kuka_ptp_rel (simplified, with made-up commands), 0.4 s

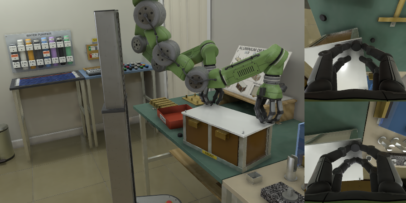R joints 20 22 15 77 100 164 147, 514 -376 177, -10 -5 -99, 45 -89 0, 18, tips 18 -16 145, 18 17 146, -18 6 145, -18 -3 145. L joints -46 -17 60 69 132 135 16, 362 -109 178, 4 -10 -99, 94 33 1, 25, tips 18 22 146, 18 -19 145, -18 -18 146, -18 18 146. Torso joints 840. Base. Camera 35 -1417 621, 3 95 -30, 100 -5 -6

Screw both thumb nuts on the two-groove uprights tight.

R: GRIP(2.9)
L: PTP_REL {A1 0.09, A2 0.50, A3 -0.27, A4 -0.37, A5 0.17, A6 -0.23, A7 0.07}
L: GRIP(28.5)
L: SET_thumb({thumb_x 0.0, thumb_y -0.5, thumb_z -1.0})
L: SET_index({index_x 0.0, index_y 1.3, index_z -0.1})
L: SET_middle({middle_x 0.0, middle_y 1.3, middle_z -0.2})
L: SET_ring({ring_x 0.0, ring_y -1.7, ring_z 0.0})
